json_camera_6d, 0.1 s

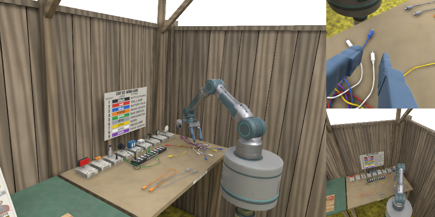R 247 242 1921, 14 87 -47, -99 11 -10, 34. Base. Camera 1619, 5 -97 -23
{"arm": {"position": [0.247, 0.242, 1.921], "rotation": [0.035, -0.482, -0.875, -0.989, 0.109, -0.099], "gripper": 0.034}, "base": [0.000, 0.000, 0.000]}

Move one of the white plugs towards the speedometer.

{"arm": {"position": [0.250, 0.259, 1.918], "rotation": [0.115, -0.598, -0.793, -0.977, 0.077, -0.200], "gripper": 0.034}, "base": [0.000, 0.000, 0.000]}
